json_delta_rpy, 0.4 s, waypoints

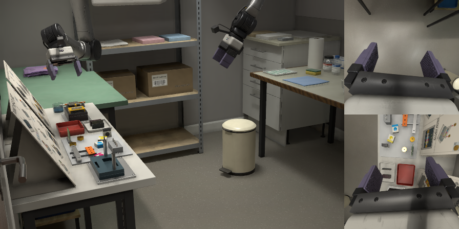R 325 -201 258, 43 38 -82, 66 -75 0, 94. L 182 394 274, 12 -54 -83, -96 -29 5, 94. Base. Camera 1940 417 601, -95 -12 -30, -12 99 -4

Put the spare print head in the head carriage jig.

{"right": {"position": {"x": 0.4, "y": 0.6, "z": -0.3}, "rotation": {"roll": -0.1, "pitch": 0.0, "yaw": 0.0}}, "left": {"position": {"x": -0.1, "y": 0.3, "z": 0.2}}, "base": {"forward": 103.8, "left": 56.2, "turn_left": -13.8}}
